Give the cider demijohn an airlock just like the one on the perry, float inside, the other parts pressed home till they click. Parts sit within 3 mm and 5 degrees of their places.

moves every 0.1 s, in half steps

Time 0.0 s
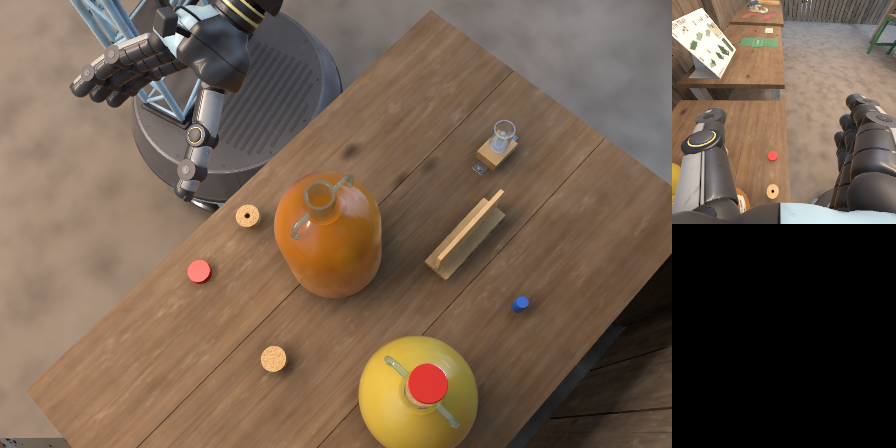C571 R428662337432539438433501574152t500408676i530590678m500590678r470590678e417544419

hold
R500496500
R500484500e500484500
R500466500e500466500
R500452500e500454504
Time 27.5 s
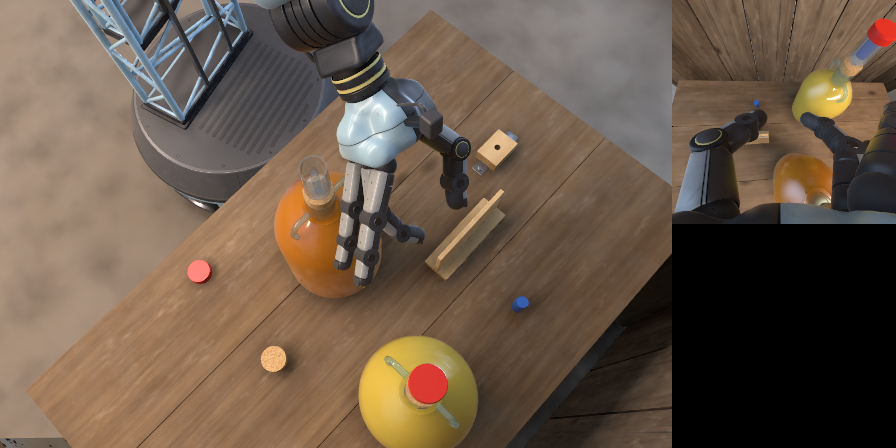C571 R518676312542570442424493435044t500465676i530625657m500533678r470622660e421541385

R583578487504498506500
R581582488r500501499
R579582487503500503500
R575586485503500503500
R573586485504498502500
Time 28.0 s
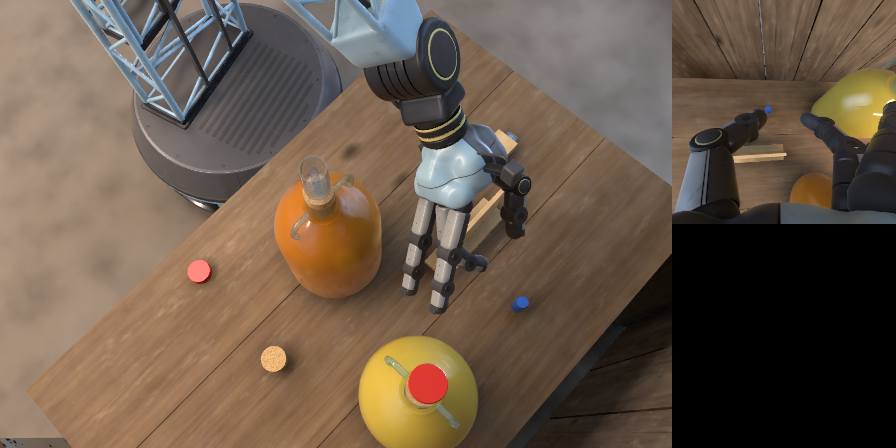C571 R540698308540574446425492434044t500465676i530625657m500533678r470625656e442559373

R566590482506500502500
R559594477506500500500
R551598476507500499500e546592463
R535600473507500499500e531596461
R521592474507500499500e519588465
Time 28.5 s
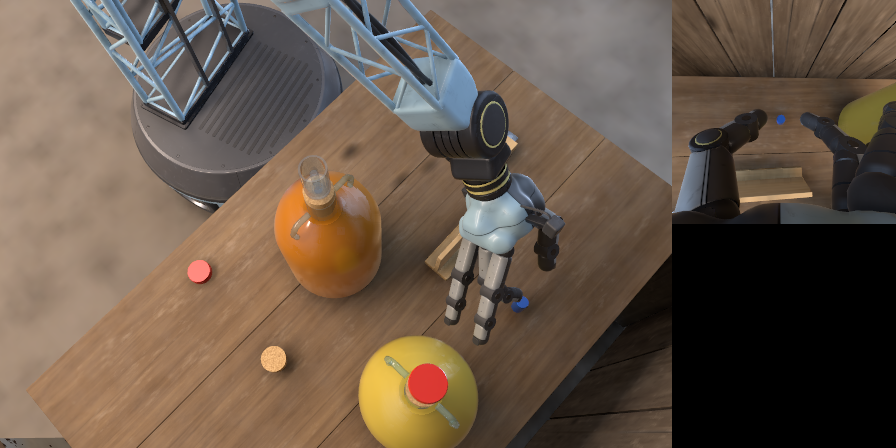C571 R555723302540577451426496433044t500465676i530625657m500533678r470625656e457582364

R511582483505500498500e508578469
R503562488505500498500
R498544495503500497500
R498524499
R498510499501502498500
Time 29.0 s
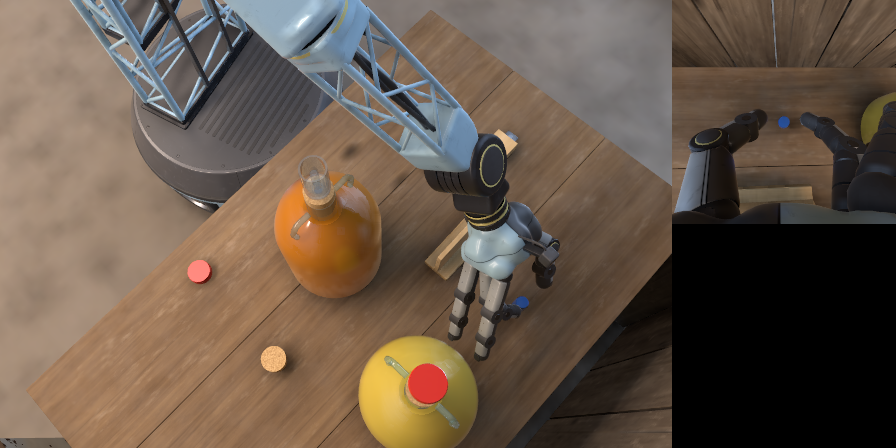C571 R557738300541579454426500433044t500465676i530625657m500533678r470625656e459595359

hold
hold
R498502499t500501500m500499500
R498514499t500504500m500496500
R497530501t500505500m500494500
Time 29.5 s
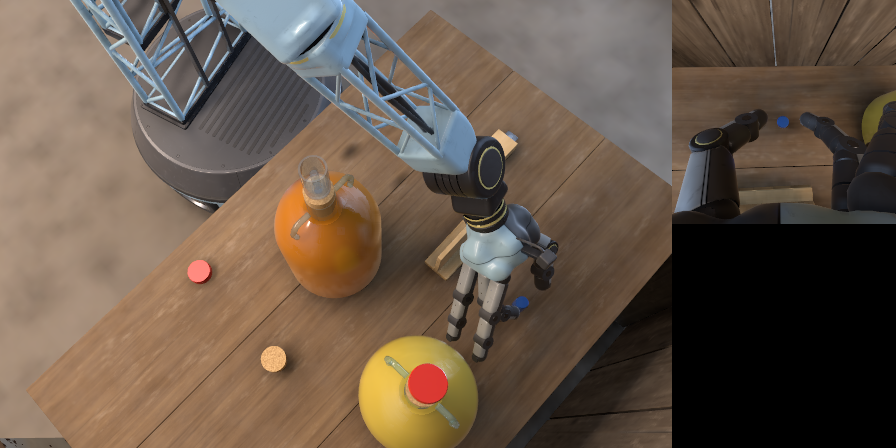C571 R556739300541579454425501434043t500466676i530625657m500532678r470625656e459597359

R499540502t500504499i500499501m500494499r500499501
R499542502t500512497i500495504m500482495r500495504
R502534501t500501500i500500499m500499500r500499500
R500524500t500507499i500498502m500491498r500497502
R500510500t500497501i500503497m500508502r500503498
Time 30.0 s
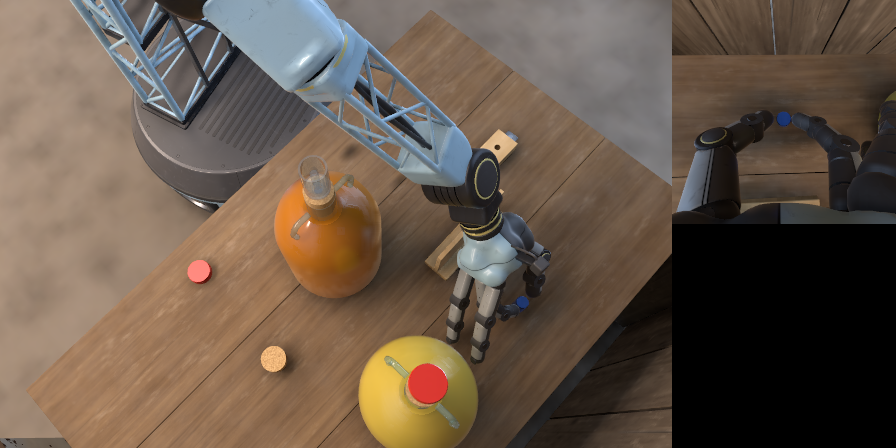C571 R556748300541579454425501434025t500473675i530623658m500521677r470622659e459605356

hold
hold
hold
Rt500501501m500499501
Rt500505500m500495500
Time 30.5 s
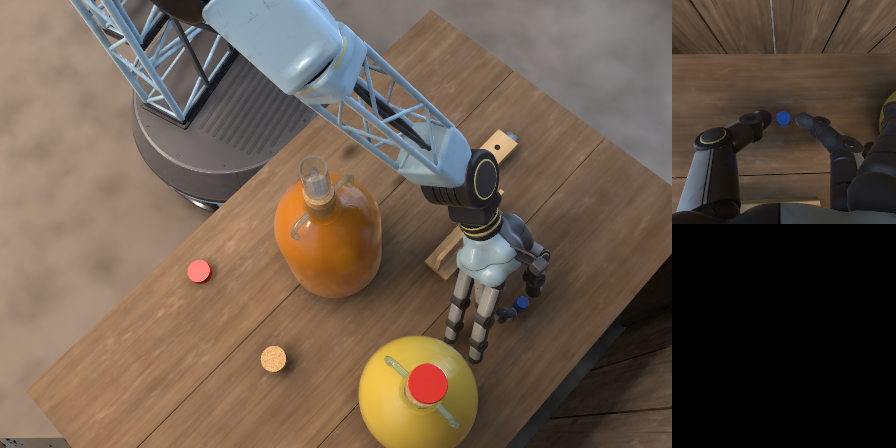C571 R556749300541579454425501434031t500472676i530624657m500526678r470625657e458606356

Rt500508500m500491500
Rt500504500m500497500
Rt500503499i500499501m500495498r500499501
Rt500501500i500501500m500499500r500500499
Rt500504500m500496500
